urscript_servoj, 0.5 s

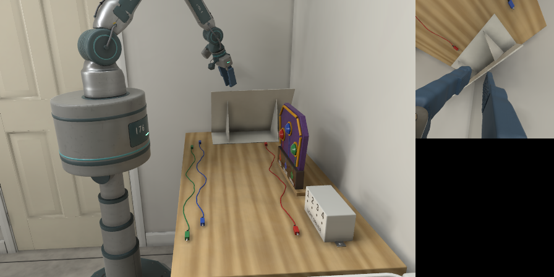R joints -54 35 110 19 11 -11, 384 505 309, 19 37 -91, -73 67 12, 28. Torso joints 367. Base. Camera 746 -1020 562, -28 90 -32, 96 29 -3
servoj([-0.9347, 0.6130, 1.9229, 0.3391, 0.1923, -0.1854])
rq_move(176)
set_torso([0.367])
set_base([0.000, 0.000, 0.0000])

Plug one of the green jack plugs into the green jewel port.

servoj([-0.9603, 0.6323, 2.0818, 0.1081, -0.0450, -0.1220])
set_base([0.000, 0.000, 0.0001])
